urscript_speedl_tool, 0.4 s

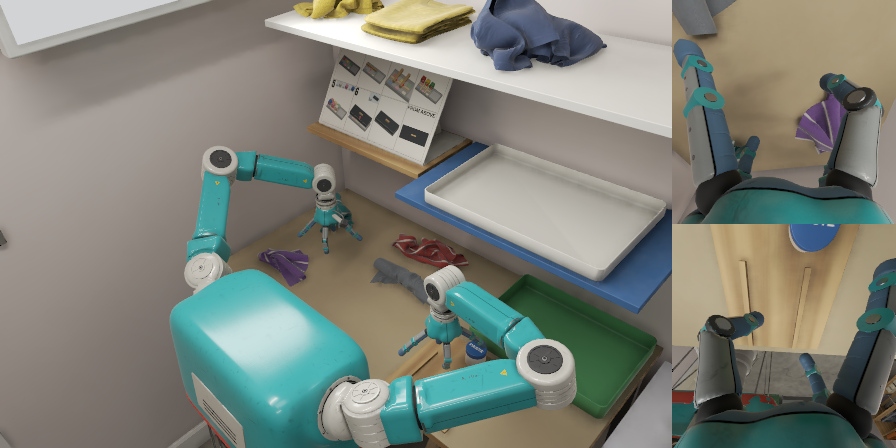R 165 1034 867, 0 100 -1, 5 -1 -100, 60, tips 0 -37 123, 96 0 109, 0 36 123, -96 0 108. L -105 1030 1327, 0 100 -1, -18 -1 -98, 97, tips 0 56 123, 92 0 112, 0 -55 124, -95 0 110. Base. Camera 1153, -5 59 80, 100 8 0

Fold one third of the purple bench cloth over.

speedl(in_tool([0.000, 0.000, 0.000, 0.00, 0.00, 0.00]), a=5) # right
rq_move(133) # right
set_thumb([0.000, 0.000, 0.000]) # right
set_index([0.000, 0.000, 0.000]) # right
set_middle([0.000, 0.000, 0.000]) # right
set_ring([0.000, 0.000, 0.000]) # right
speedl(in_tool([-0.051, -0.025, 0.018, 0.00, 0.01, -0.32]), a=5) # left
rq_move(111) # left
set_thumb([0.000, -0.021, 0.000]) # left
set_index([0.000, 0.000, 0.000]) # left
set_middle([0.000, 0.031, 0.000]) # left
set_ring([0.000, 0.000, 0.000]) # left
set_base([0.000, 0.000, 0.000])
